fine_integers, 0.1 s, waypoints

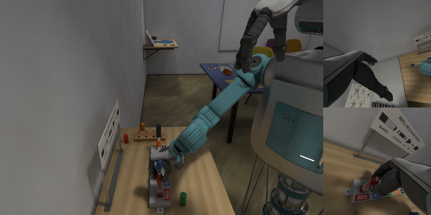R 548 -227 923, 5 1 -100, 42 -91 1, 17, tips 16 28 124, 24 61 125, 7 60 125. L 472 28 1383, 0 0 -100, -100 0 0, 96, tips 15 12 123, 21 -106 124, 4 -106 125. Base. Camera 834 252 1465, -48 -77 -43, -85 53 -1
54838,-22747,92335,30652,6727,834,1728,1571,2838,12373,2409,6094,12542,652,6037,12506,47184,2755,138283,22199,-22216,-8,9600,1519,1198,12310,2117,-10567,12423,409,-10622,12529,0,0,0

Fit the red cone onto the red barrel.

54829,-22722,92316,30134,8807,46,1972,1571,2738,12373,2409,6194,12542,717,6247,12519,47181,2749,138278,22219,-22204,8,9600,1519,1198,12310,2117,-10567,12423,409,-10622,12529,2,7,4
